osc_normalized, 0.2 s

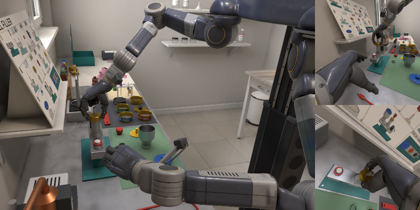R 547 -239 198, 0 0 -100, 99 -14 0, 36, tips 15 21 124, 24 72 125, 7 73 125, -10 42 56, -22 42 51. L 471 46 175, -13 -66 -74, -67 61 -42, 96, tips 15 12 123, 21 -106 124, 4 -106 125, -13 -107 122, -28 -104 102. Base. Camera 582 623 619, -28 -87 -40, -96 29 5

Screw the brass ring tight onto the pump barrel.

[0.000, 0.000, 0.000, -0.009, 0.005, -0.604, 0.55, 0.000, 0.000, 0.000, 0.000, 0.000, 0.000, 0.000, 0.000, 0.000, 0.000, 0.000, 0.000, 0.000, 0.000, 0.000, 0.000, 0.000, 0.000, 0.000, 0.000, 0.000, -1.00, 0.000, 0.000, 0.000, 0.000, 0.000, 0.000, 0.000, 0.000, 0.000, 0.000, 0.000, 0.000, 0.000, 0.000, 0.000, 0.000, 0.000, 0.000]
